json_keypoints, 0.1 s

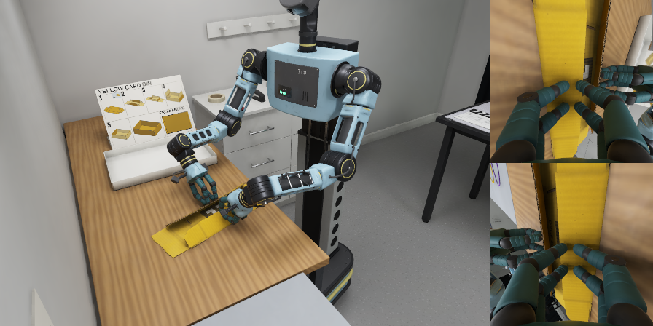R 505 -61 39, 3 70 -72, -3 -71 -70, 7, tips 19 -13 132, 19 10 130, -19 10 130, -19 -13 132. L 509 41 39, -2 -70 -72, -4 -72 70, 8, tips 19 13 132, 19 -10 130, -19 -10 130, -19 12 132. Base. Camera 1099 745 753, -60 -62 -50, -70 71 -4
{"right": {"points": [501.2, -145.2, 124.7, 505.6, -51.6, 48.4, 504.9, -71.1, 29.4], "thumb": [18.7, -13.3, 132.0], "index": [18.6, 10.2, 130.0], "middle": [-18.6, 10.3, 129.9], "ring": [-18.6, -12.8, 131.9]}, "left": {"points": [511.6, 124.9, 125.3, 508.8, 31.6, 48.7, 509.8, 51.4, 29.4], "thumb": [18.6, 13.4, 132.2], "index": [18.6, -10.4, 130.3], "middle": [-18.6, -10.4, 129.9], "ring": [-18.6, 12.3, 131.8]}, "base": [0.0, 0.0, 0.000]}

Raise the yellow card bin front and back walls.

{"right": {"points": [501.3, -134.9, 115.2, 505.1, -42.4, 38.1, 504.5, -57.7, 22.7], "thumb": [18.7, -8.3, 130.0], "index": [18.6, 8.2, 130.1], "middle": [-18.6, 8.3, 129.9], "ring": [-18.6, -6.8, 129.9]}, "left": {"points": [511.9, 114.5, 115.1, 507.7, 20.0, 40.0, 508.6, 39.1, 20.8], "thumb": [18.6, 12.5, 132.2], "index": [18.6, -10.1, 131.2], "middle": [-18.6, -9.4, 130.5], "ring": [-18.6, 11.0, 131.7]}}
